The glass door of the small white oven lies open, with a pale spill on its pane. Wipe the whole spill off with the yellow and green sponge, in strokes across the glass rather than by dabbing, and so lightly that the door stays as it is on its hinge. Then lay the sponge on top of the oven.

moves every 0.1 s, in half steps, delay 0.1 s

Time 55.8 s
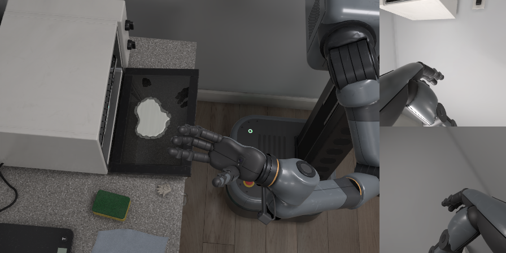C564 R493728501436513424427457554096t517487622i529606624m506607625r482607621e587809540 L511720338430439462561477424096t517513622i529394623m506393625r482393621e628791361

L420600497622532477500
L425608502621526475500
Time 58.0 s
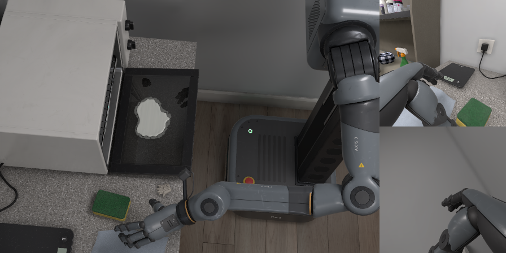C564 R493728501436513424427457554096t517487622i529606624m506607625r482607621e587809540 L481827345442575532565519573096t517513622i529394623m506393625r482393621e613781348

L484510521t500498501i500501501m500501500r500502500
L471522540t500491503i500505502m500503501
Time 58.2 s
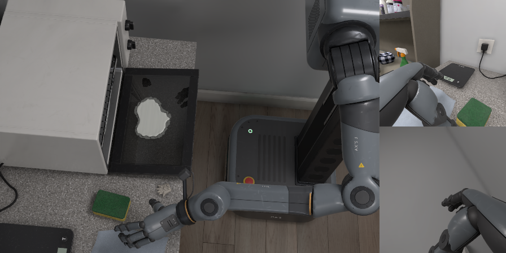C564 R493728501436513424427457554096t517487622i529606624m506607625r482607621e587809540 L481827345442575532565519573096t517513622i529394623m506393625r482393621e613781348

L459532553t500496501i500502501m500502500r500502500
L452542555t500501500
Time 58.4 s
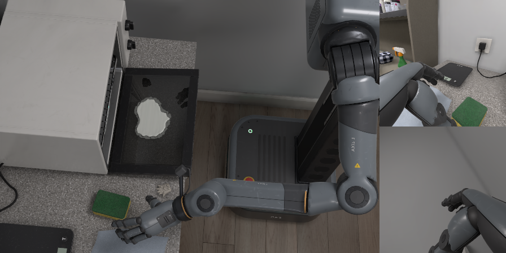C564 R493728501436513424427457554096t517487622i529606624m506607625r482607621e587809540 L477830349442575532566519573096t517510623i529396624m506394625r482395621e610785351

L452548547i500499500
L458552532
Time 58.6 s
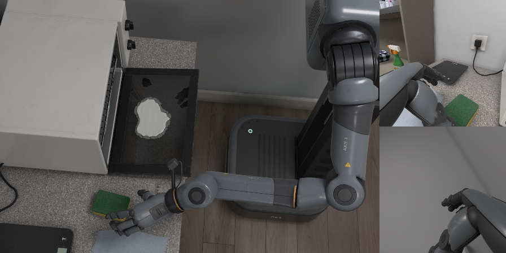C564 R493728501436513424427457554096t517487622i529606624m506607625r482607621e587809540 L472834356442575532566519573095t517508623i529397625m506395625r482395621e605791355

L466550518
L473548507
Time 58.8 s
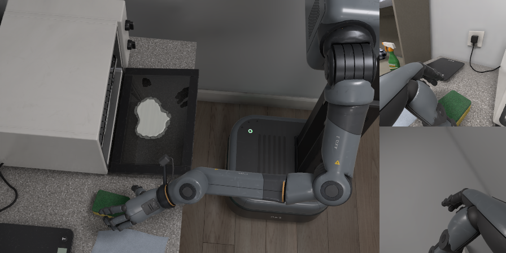C564 R492728501436513424427457554096t517487622i529606624m506607625r482607621e587809540 L467840360443575532566519573096t517510623i529397624m506395625r482396621e600796360

L482540504
L489530503
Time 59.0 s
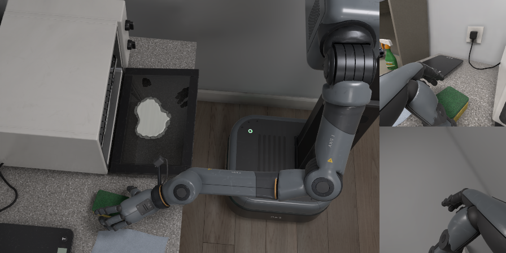C564 R493728501436513424427457554096t517487622i529606624m506607625r482607621e587809540 L464845361443575532566519573096t517511623i529396624m506395625r482396621e596799364

L496516501
L500506500
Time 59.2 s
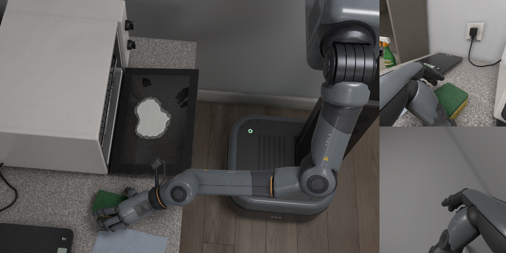C564 R493728501436513424427457554096t517487622i529606624m506607625r482607621e587809540 L462849361443575533566519573096t517511623i529396624m506395625r482396621e594801366

hold
hold
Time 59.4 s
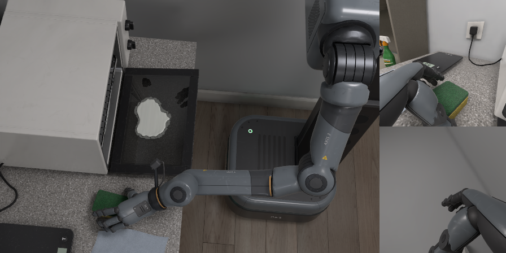C564 R493728501436513424427457554096t517487622i529606624m506607625r482607621e587809540 L462850361443575532566519573096t517511623i529396624m506395625r482396621e594802367

hold
hold
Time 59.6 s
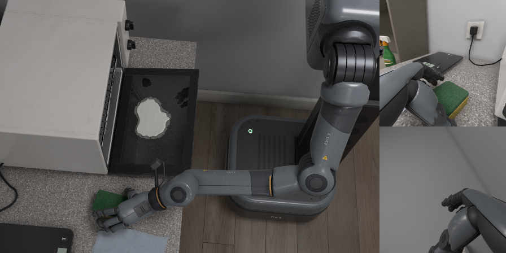C564 R493728501436513424427457554096t517487622i529606624m506607625r482607621e587809540 L462850361443575532566519573096t517511623i529396624m506395625r482396621e594802367

Lt500491501i499507501m500505500r500505500
Lt500485501i499512500m500511500r501511500
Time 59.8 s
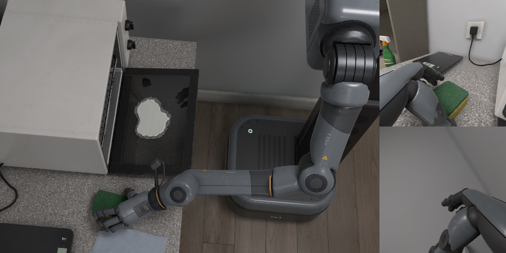C564 R493728501436513424427457554096t517487622i529606624m506607625r482607621e587809540 L462850361443575532566519573096t517511623i529396624m506395625r482396621e594802367

Lt500486501i499512500m500512500r501512500
Lt500489500i499510500m500512500r501512500
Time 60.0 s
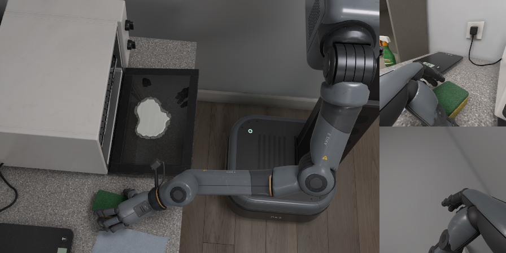C564 R493728501436513424427457554096t517487622i529606624m506607625r482607621e587809540 L462850361443575532566519573084t517502624i528404625m506400625r483401621e594802367

Lt500489500i499511500m500512500r501512500
Lt500487500i499511500m500512500r501512500
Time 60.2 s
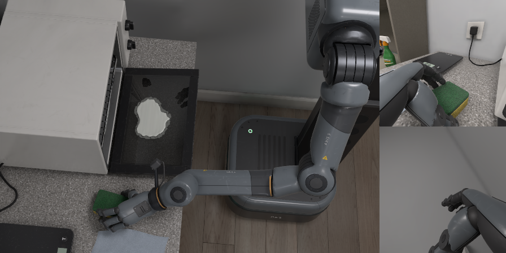C564 R493728501436513424427457554096t517487622i529606624m506607625r482607621e587809540 L462850361443575532566519573070t517495624i528410625m506408625r483409621e594802367

Li499510500m500512500r501511500
Lt500498500i500499500m500501500r500503500
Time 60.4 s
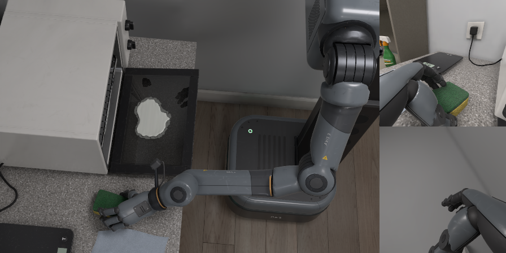C564 R493728501436513424427457554096t517487622i529606624m506607625r482607621e587809540 L462850361443575532566519573059t517490624i527416625m506414625r484417621e594802367

Lt500494499i500502499m500501499r500502500
Lt500489499i500505500m500502499
